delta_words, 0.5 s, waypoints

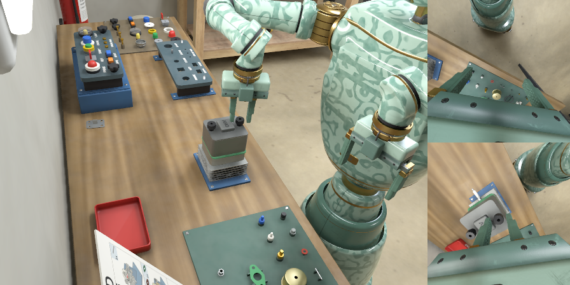R 105 563 770, 0 100 1, 100 0 0, 32. L 359 542 554, -1 100 1, 59 1 -81, 110. Base. Camera 740, 4 65 76, 100 -6 0

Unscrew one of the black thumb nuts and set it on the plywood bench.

R down 2 tipaway 0 close 32 L right 0
